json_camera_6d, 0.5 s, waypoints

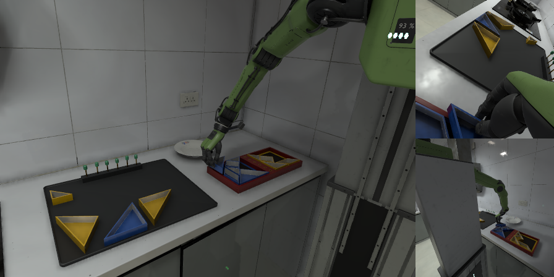R 25 104 1079, 8 92 38, -82 28 -49, 0, tips 15 40 125, 23 53 126, 6 54 125, -10 43 56. Base. Camera 550, 6 -93 -36
{"arm": {"position": [0.025, 0.104, 1.079], "rotation": [0.562, 0.276, -0.779, -0.823, 0.280, -0.495], "gripper": 0.000, "thumb": [0.015, 0.040, 0.125], "index": [0.023, 0.053, 0.126], "middle": [0.006, 0.054, 0.125], "ring": [-0.010, 0.043, 0.056]}, "base": [0.000, 0.000, 0.000]}

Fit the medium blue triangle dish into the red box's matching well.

{"arm": {"position": [0.030, 0.107, 1.088], "rotation": [0.563, 0.287, -0.775, -0.824, 0.264, -0.501], "gripper": 0.000, "thumb": [0.017, 0.057, 0.119], "index": [0.021, 0.043, 0.122], "middle": [0.005, 0.047, 0.122], "ring": [-0.010, 0.043, 0.056]}, "base": [0.000, 0.000, 0.000]}
